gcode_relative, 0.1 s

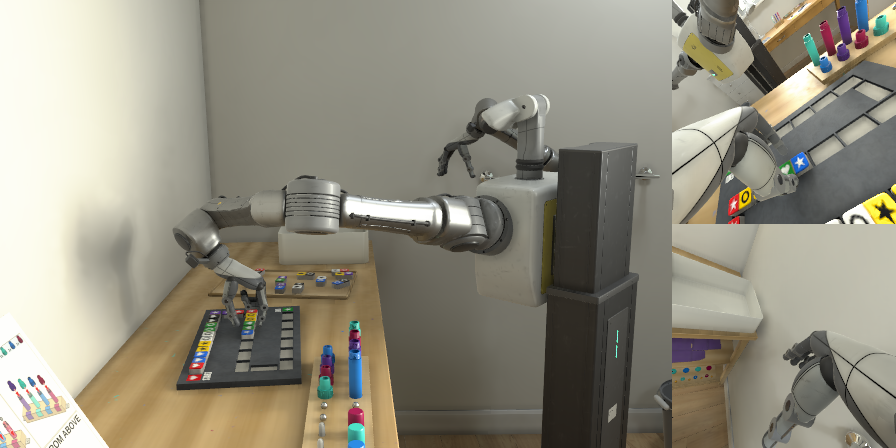R 547 -423 1061, 0 0 -100, 100 0 0, 104, tips 9 -10 133, 25 112 135, 7 113 135, -11 113 131. L 420 585 845, 0 1 -100, 67 74 1, 19, tips 15 -26 134, 17 -75 136, 7 -47 79, -11 -43 71. Base. Camera -694 1424 1349, 69 -70 -20, -72 -70 -2

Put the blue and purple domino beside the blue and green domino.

T2 G91 G1 X8.3 Y-10.8 Z6.3 A-0.5 B0.2 C-0.5 S18.5
